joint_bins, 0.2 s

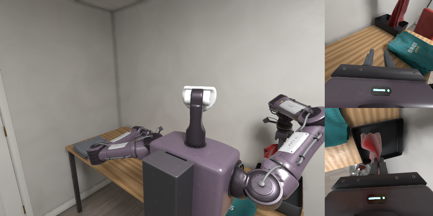R joints 132 23 -128 70 -75 34 -135, 625 -216 338, 21 1 -98, 98 -6 20, 5. L joints 111 128 -108 128 -46 34 -124, 386 336 242, 61 -67 -42, -74 -67 0, 29. Torso joints 714. Base. Camera -453 -280 779, 73 64 -24, 65 -76 0

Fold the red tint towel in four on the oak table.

132 128 130 128 126 127 152 9 128 128 128 128 128 128 128 67 128 128 128 128
